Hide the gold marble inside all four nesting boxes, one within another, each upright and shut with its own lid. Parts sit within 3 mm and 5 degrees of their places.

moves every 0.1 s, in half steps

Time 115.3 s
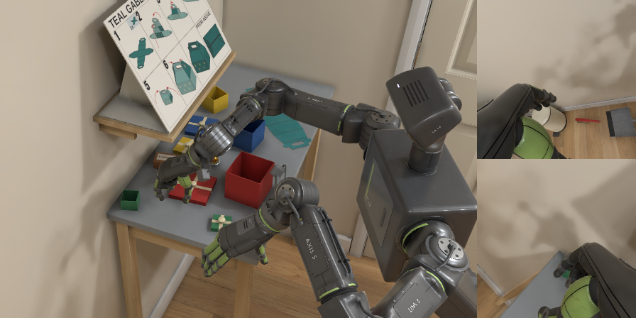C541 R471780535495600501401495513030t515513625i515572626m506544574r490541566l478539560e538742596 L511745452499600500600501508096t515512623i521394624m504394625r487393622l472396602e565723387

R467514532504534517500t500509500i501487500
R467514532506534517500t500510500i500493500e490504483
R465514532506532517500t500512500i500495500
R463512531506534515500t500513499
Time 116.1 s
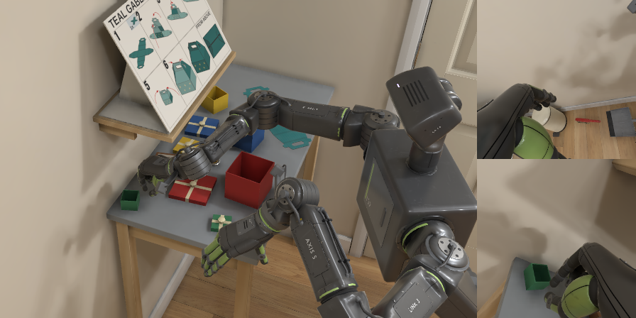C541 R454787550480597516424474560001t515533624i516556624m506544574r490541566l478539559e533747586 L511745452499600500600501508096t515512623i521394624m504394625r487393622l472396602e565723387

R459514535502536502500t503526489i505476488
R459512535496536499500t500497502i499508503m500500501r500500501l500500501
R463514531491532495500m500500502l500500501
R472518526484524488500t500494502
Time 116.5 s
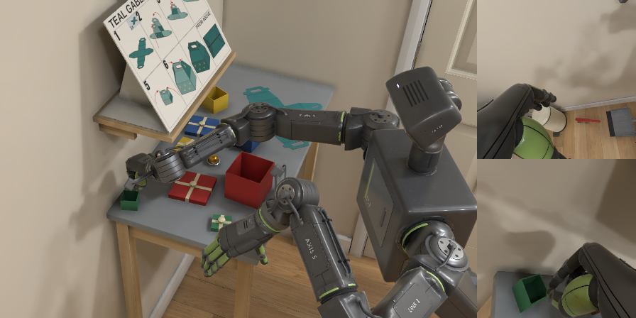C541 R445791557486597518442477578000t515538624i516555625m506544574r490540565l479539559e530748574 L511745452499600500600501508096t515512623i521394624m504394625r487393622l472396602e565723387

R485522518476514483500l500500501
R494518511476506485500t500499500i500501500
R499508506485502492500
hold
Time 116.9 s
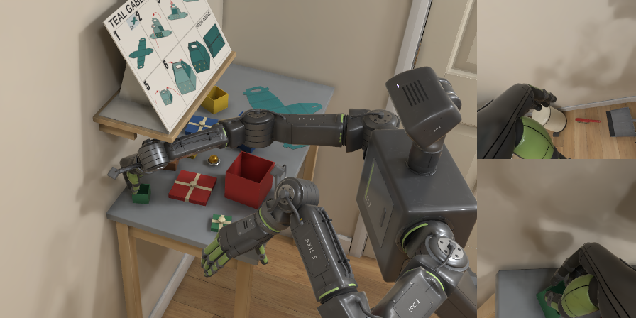C541 R443795559498600503446496584002t515535624i516559626m506544574r490541566l478539560e529748568 L511745452499600500600501508096t515512623i521394624m504394625r487393622l472396602e565723387

hold
R515492510509500507500
R527488522517500510500e510498548
R542488536515500508500
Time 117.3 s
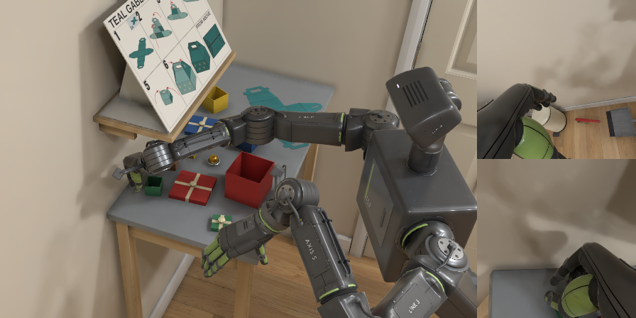C541 R445794561494599509446489584002t515535624i516559626m506544574r490541566l478539560e530748574 L511745452499600500600500508096t515512623i521394624m504394625r487393622l472396602e565723387

R547490541508500503500
R532502533493500495500
R514512518480500487500
R503510505483500490500
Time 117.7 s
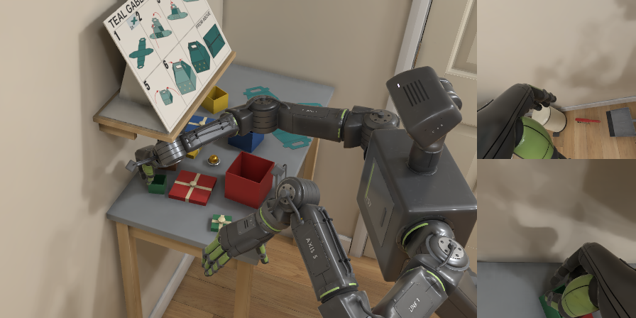C541 R452794568496600506446493584002t515535624i516559626m506544574r490541566l478539560e533749585 L511745452499600500600501508096t515512623i521394624m504394625r487393622l472396602e565723387

hold
hold
hold
hold
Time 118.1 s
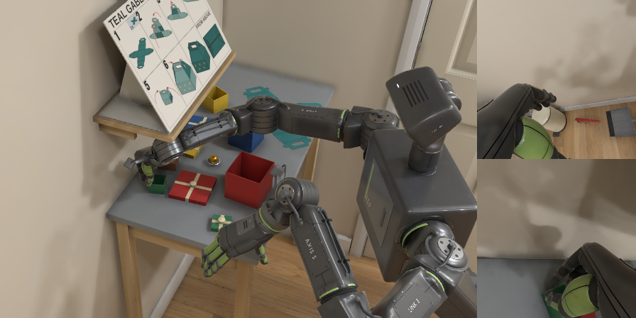C541 R452795567498600503446497584002t515535624i516559626m506544574r490541566l478539560e533749585 L511745452499600500600500507096t515512623i521394624m504394625r487393622l472396602e565723387

hold
R509494505511502506500
R517486510520502513500
R526478518520504513500
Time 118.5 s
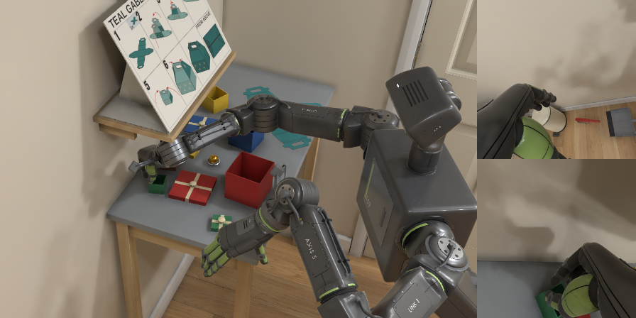C541 R454793569492599513448485584002t515535624i516559626m506544574r490541566l478539560e534749586 L511745452500600500600500508096t515512623i521394624m504394625r487393622l472396602e565723387

R533476527515506508500
R530490528502504502500
R525508526491504495500
R514518518481502489500
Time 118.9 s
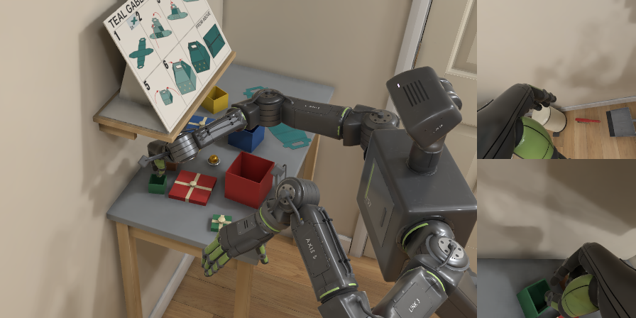C541 R459792575493599512450486586002t515535624i516559626m506544574r490541566l478539560e537749593 L511745452499600500600501508096t515512623i521394624m504394625r487393622l472396602e565723387

R503518508478502487500
R502510502485500490500
hold
R502498500
hold
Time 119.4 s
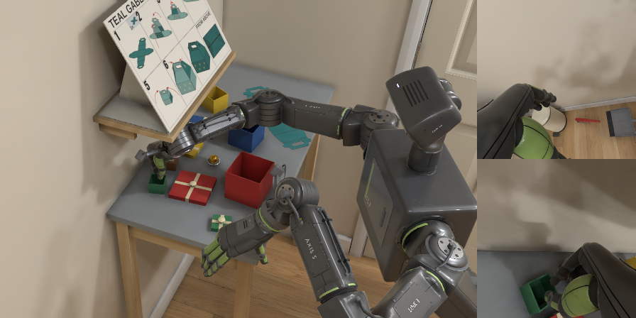C541 R460795575498600503450497586002t515535624i516559626m506544574r490541566l478539560e538750594 L511745452499600500600500508096t515512623i521394624m504394625r487393622l472396602e565723387

R502500500
R502510500496502499500
R502520500494502497500e497502495
R502522500
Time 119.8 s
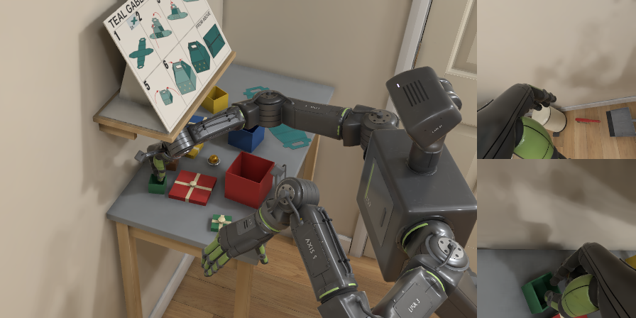C541 R460797575499600501451499587002t515535624i516559626m506544574r490541566l478539560e538750594 L511745452499600500600501508096t515512623i521394624m504394625r487393622l472396602e565723387

R502516500
R502508500
hold
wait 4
R502498498
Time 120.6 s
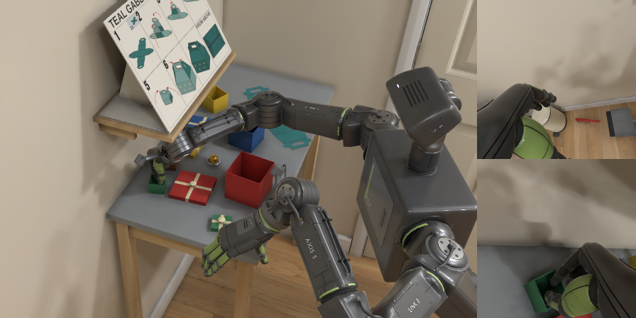C541 R459800575500600501451499587002t515535624i516559626m506544574r490541566l478539560e538751594 L511745452499600500600501508096t515512623i521394624m504394625r487393622l472396602e565723387

hold
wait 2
Rt499492500i504509500m499492498r500494499l502496500
hold
Rt500493500i504509500r500494500l502496501
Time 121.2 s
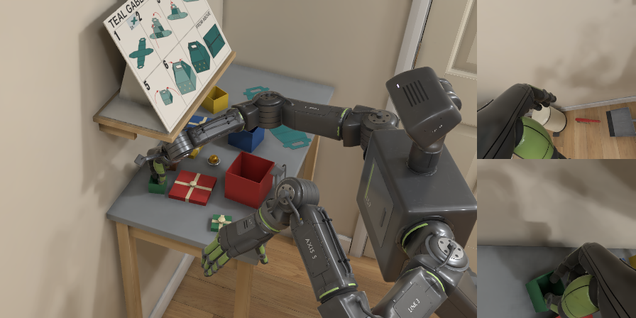C541 R459800575500600501451499587005t515531624i519564625m506538573r490536566l480536560e538751594 L511745452499600500600501508096t515512623i521394624m504394625r487393622l472396602e565723387

Rt500493500i503508500r500497501l502498502
Rt500488501i504510500
Rt500484501i505511500
Rt498480501i504514501
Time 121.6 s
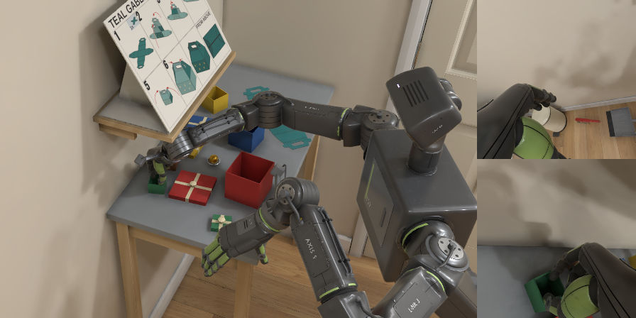C541 R459800575499600501451499587005t517530623i522564623m505536572r491533567l480534562e538751594 L511745452499600500600501508096t515512623i521394624m504394625r487393622l472396602e565723387

Rt496477501i502518502
Rt493478502i498518503
hold
hold
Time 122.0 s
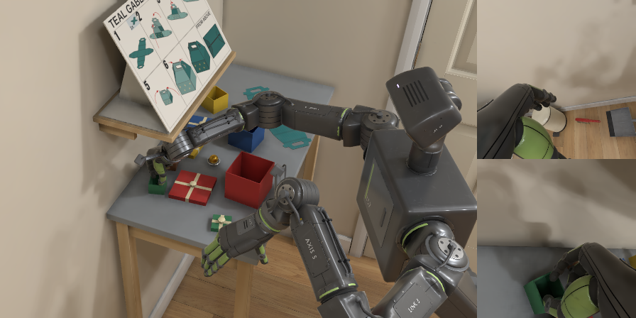C541 R459800575499600501451499587007t516528624i521563623m505536572r491533567l480534562e538751594 L511745452499600500600501508096t515512623i521394624m504394625r487393622l472396602e565723387

R504488499511500508500
R506476497524500513500
R506464499530498516500t500498501i501507503
R509458509526496516500t501497501i502508503
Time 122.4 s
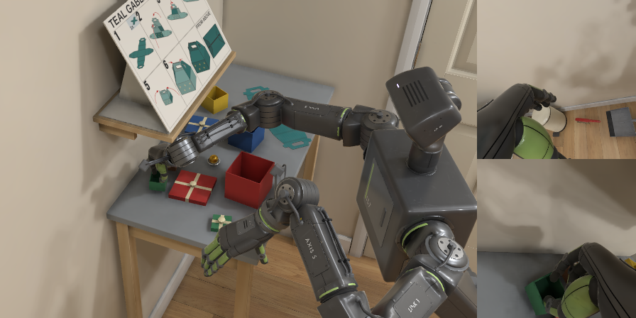C541 R460796575491598515451483585006t515528624i520563623m505536572r491533567l480534562e538750594 L511745452500600500600500508096t515512623i521394624m504394625r487393622l472396602e565723387

R521456541519492511500t501496501i502510503
R530458573511484506500t500492501i502514503
R538468592507480505500t499488501i501517502e568480592
R539480596503478505500t498483501i500519502e577480589
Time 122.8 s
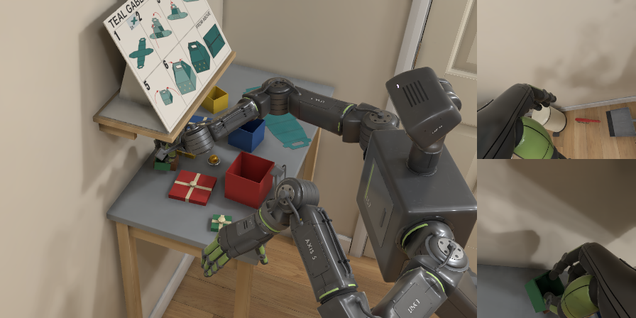C541 R465787589483595524444470577004t516532623i522566626m505536572r491533567l480534562e547746608 L511745452499600500600500507096t515512623i521394624m504394625r487393622l472396602e565723387

R539486598502478502500
R539488598502478502500
R539486596501478504500t498493502i500503500
R541486596503478505500t497488503i500504500
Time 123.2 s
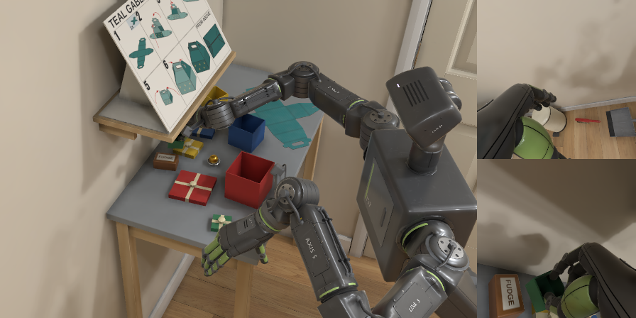C541 R473785611476595522433467566005t516531623i521566625m505536572r491533567l480534562e567744624 L511745452499600500600501508096t515512623i521394624m504394625r487393622l472396602e565723387

R541484596504478503500t496483503i501506500
R539484596502478502500t496480502i501511500
R539484596501478504500t496479501i501515502
R539484598501478506500t496479500i501519503
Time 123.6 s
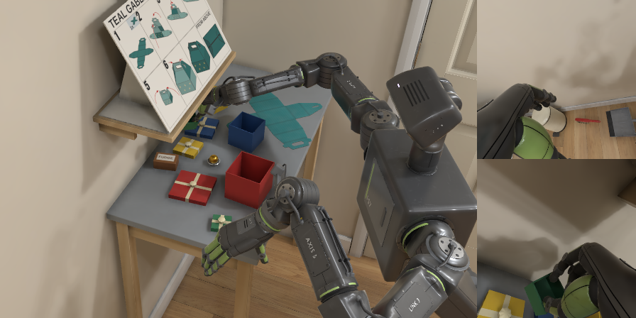C541 R482782632471593520423464553007t515527625i521562623m505536572r491533567l480534562e588741633 L511745452499600500600501508096t515512623i521394624m504394625r487393622l472396602e565723387

R539484598501478504500
R539484596500478500500
R538484594497478495500
R533484595493478489500
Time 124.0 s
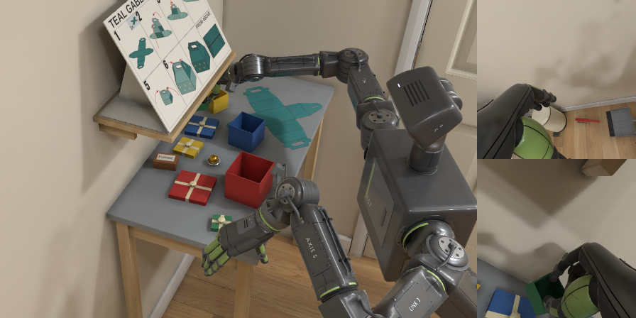C541 R490779654468594514415465540007t515527624i521562623m505536572r491533567l480534562e602739635 L511745452499600500600501507096t515512623i521394624m504394625r487393622l472396602e565723387

R532482593494480483500
R529482587493480479500
R528492578493480477500
R526504574493480475500
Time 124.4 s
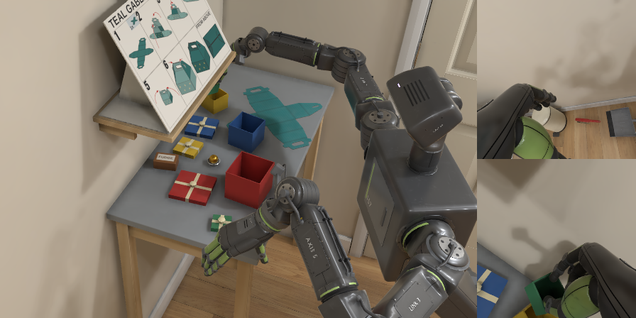C541 R497777673481598505406480528007t515527624i521562623m505536572r491533567l480534562e597739635 L511745452499600500600501508096t515512623i521394624m504394625r487393622l472396602e565723387

R519516555495486475500
R508528527495492475500e427500484
R503524508496498481500
R502508500
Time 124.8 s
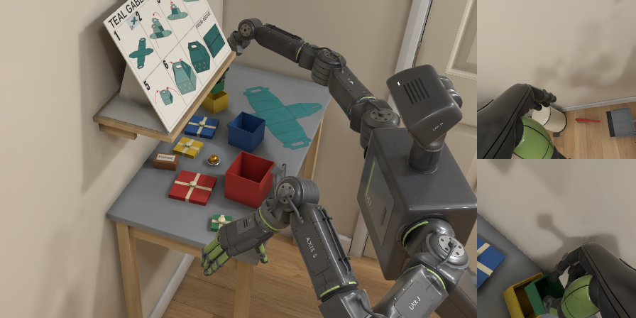C541 R499783681497600499402498522007t515527624i521562623m505536572r491533567l480534562e583740631 L511744453499600500600501507096t515512623i521394624m504394625r487393622l472396602e565722387

R504500499503500496500
R506496499
hold
hold
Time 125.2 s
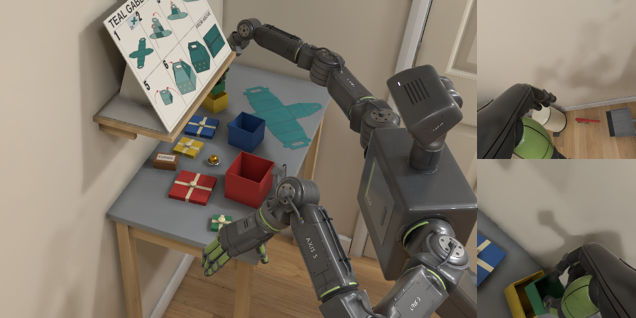C541 R500783681499600499402499522007t515527624i521562623m505536572r491533567l480534562e582740631 L511745452499600500600501508096t515512623i521394624m504394625r487393622l472396602e565722387

hold
hold
R501494496
hold
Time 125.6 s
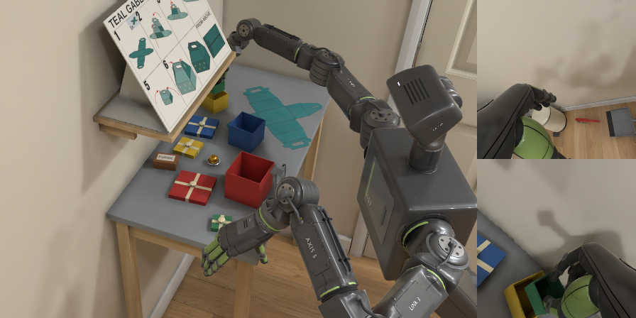C541 R499783681499600500402499522007t515527624i521562623m505536572r491533567l480534562e582740631 L511745452499600500600501508096t515512623i521394624m504394625r487393622l472396602e565722387

hold
R503502496500500502500
R503522494494502503500
R505544495490502503500
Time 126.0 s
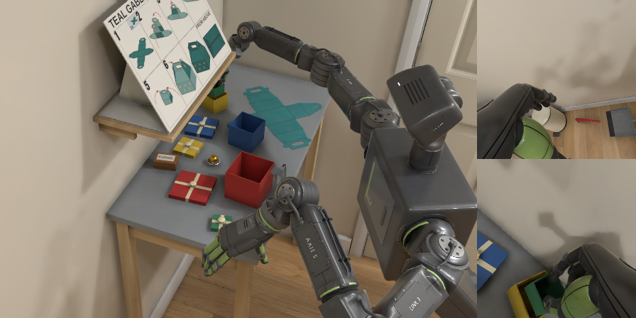C541 R499786680498600496403499523007t515527624i521562623m505536572r491533567l480534562e583740631 L511745452499600500600501508096t515512623i521394624m504394625r487393622l472396602e565722387

R503556496492500503500
R502556498
R502544498
R503528496
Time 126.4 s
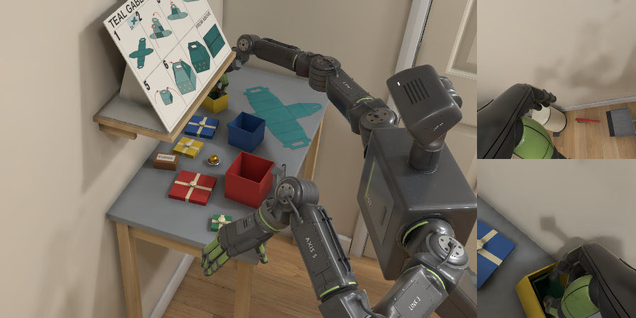C541 R499798680497600494403498522007t515527624i521562623m505536572r491533567l480534562e581744631 L511745453499600500600500507096t515512623i521394624m504394625r487393622l472396602e565722387

R503512496
hold
hold
hold
Rt500511500i500491500
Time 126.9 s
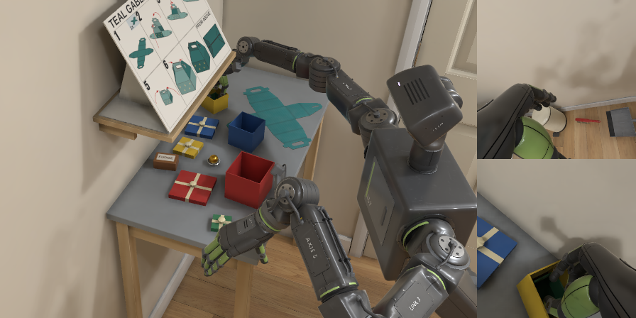C541 R499799680497600494403498522007t515527624i521562623m505536572r491533567l480534562e581745631 L511745452499600500600501508096t515512623i521394624m504394625r487393622l472396602e565722387

Rt500512500i501491500
Ri501491500
R502498498i500498501
Ri500504502
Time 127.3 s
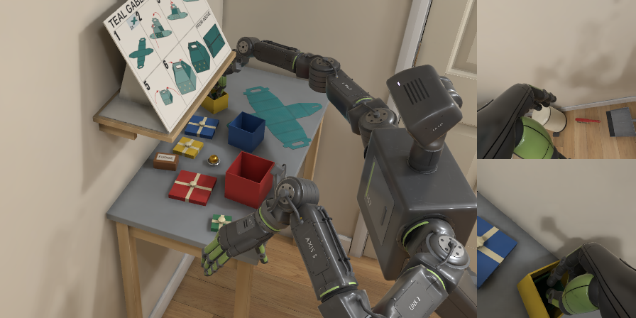C541 R499799680497600494403498522000t515539624i521555625m505536572r491533567l480534562e581745631 L511745453499600500600500507096t515512623i521394624m504394625r487393622l472396602e565722387

hold
Rt501500500i500503500
hold
hold
hold
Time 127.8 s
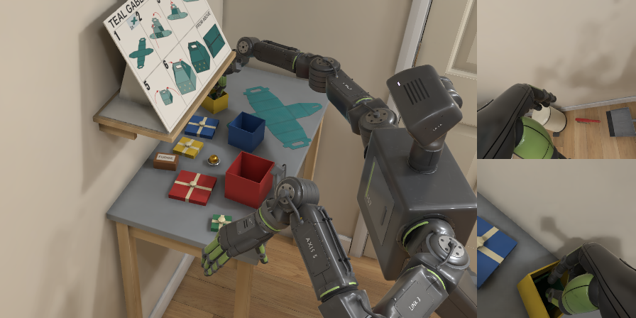C541 R499799680497600494403498522000t516539624i521559625m505536572r491533567l480534562e581745631 L511745452499600500600501508096t515512623i521394624m504394625r487393622l472396602e565722387

R504486499504496499500
R505476497508492497500
R505474497510490497500
R503478496508492499500
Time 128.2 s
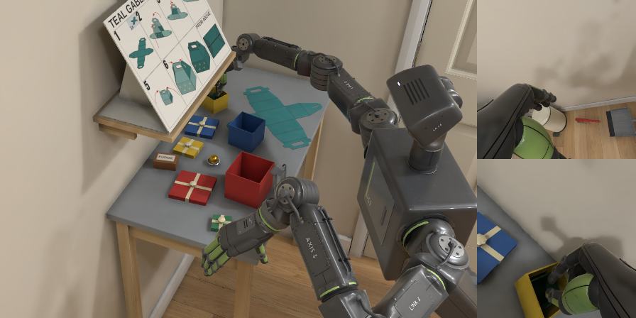C541 R500795680499600500401499517000t516539624i521559625m505536572r491533567l480534562e582743631 L511745452499600500600501507096t515512623i521394624m504394625r487393622l472396602e565722387

R502486498504496499500
hold
hold
hold
Rt500492500i500508500
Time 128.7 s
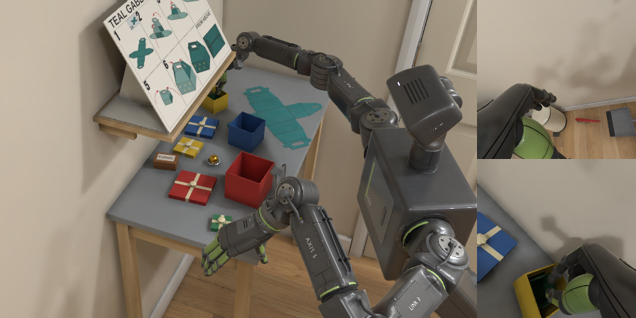C541 R500795680499600501401499516000t516539624i521559625m505536572r491533567l480534562e582743631 L511745452499600500600500508096t515512623i521394624m504394625r487393622l472396602e565722387

Rt500476500i499511500
Rt499475500i499511500
Rt499481500i499514501
Ri500514501
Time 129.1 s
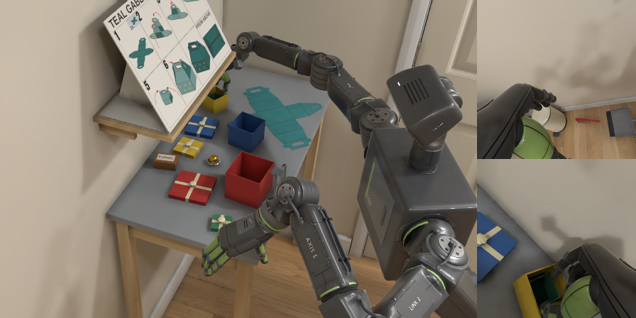C541 R500795680499600501401499516024t515515624i520572625m505536572r491533567l480534562e582743631 L511745452499600500600501507096t515512623i521394624m504394625r487393622l472396602e565722387

hold
Rt500497500i501510499
Rt500493500i501512499
Rt501490499i502512498
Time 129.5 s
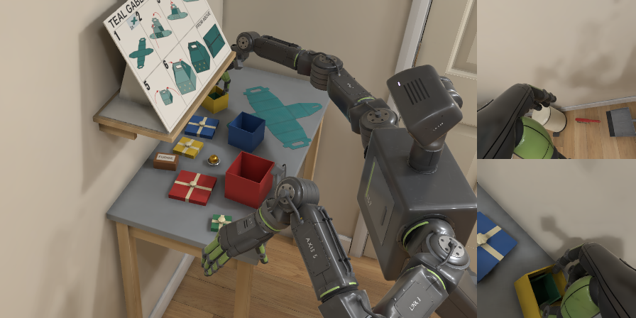C541 R500795680500600501401500516026t515516624i521579625m505536572r491533567l480534562e582743631 L511745452499600500600501508096t515512623i521394624m504394625r487393622l472396602e565722387

Rt500485499i502515498
Rt500480499i502517499
Rt498477499i500517499
R503494496
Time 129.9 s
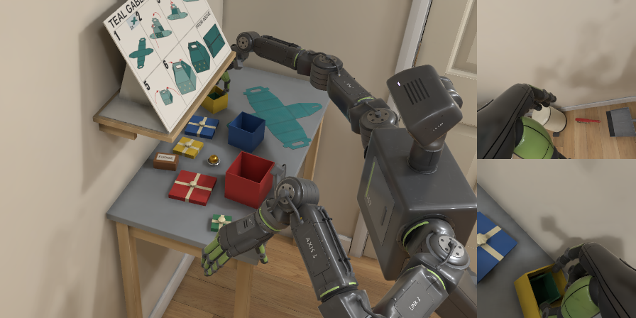C541 R500794680500600501401499516026t516516624i522579624m505536572r491533567l480534562e582743631 L511745452499600500600501508096t515512623i521394624m504394625r487393622l472396602e565722387

R503476496
R505452495500498502500
R513428478500496502500
R524414459500492500500
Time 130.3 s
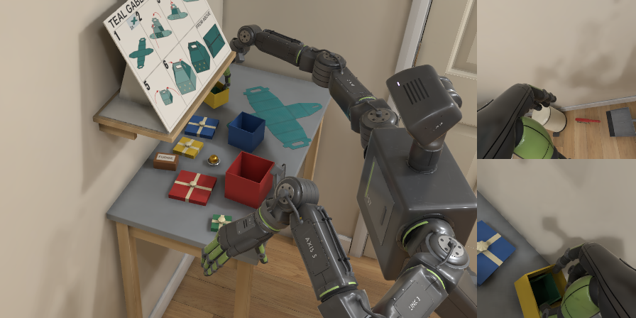C541 R501786678499600500401499514027t516515624i521578624m505536572r491533567l480534562e586741632 L511745453500600500600500508096t515512623i521394624m504394625r487393622l472396602e565722387

R537426434500488500500
R548446416498486500500
R553462406498484498500
R553468404498482498500
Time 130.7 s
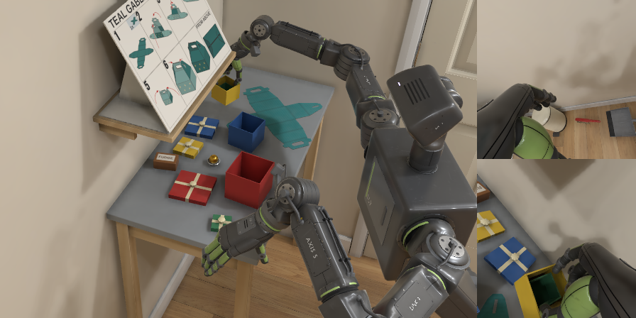C541 R510773662499600501400499504027t516515624i521578624m505536572r491533567l480534562e603737635 L511745452499600500600501508096t515512623i521394624m504394625r487393622l472396602e565722387

R553470404496482497500e564494501
R554472402496482497500
R551478404496482499500
R549488410496482499500
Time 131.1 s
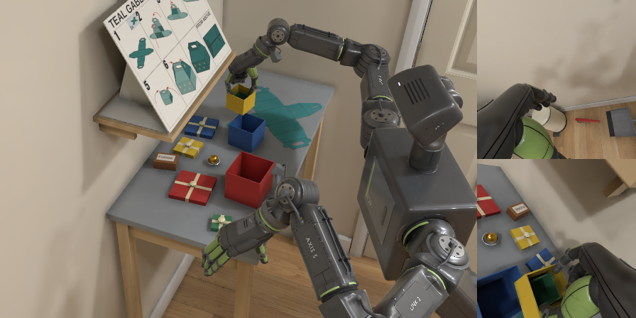C541 R521768641500600500400500491027t516515624i521578624m505536572r491533567l480534562e617735634 L511745452500600500600500507096t515512623i521394624m504394625r487393622l472396602e565722387

R534512440498488500500
R518532470
R506526489498498498500
hold
